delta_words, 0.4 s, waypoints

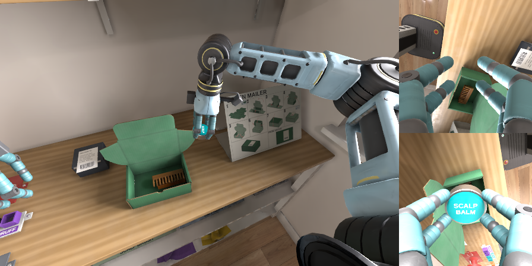R 8 349 369, -12 99 0, 3 0 -100, 38, tips 19 -26 130, 19 28 131, -19 27 131, -19 -27 131. L -385 329 162, 0 100 0, -60 1 80, 29, tips 19 23 131, 19 -23 131, -19 -23 131, -19 23 131. Base. Camera 649, 0 71 71, 100 0 0

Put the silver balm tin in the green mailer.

R right 1 close 15t499507499i501487497m501487496r501511498 L right 1 tipaway 0 open 1t500500500i500500500m500500500r500500499 B515533457
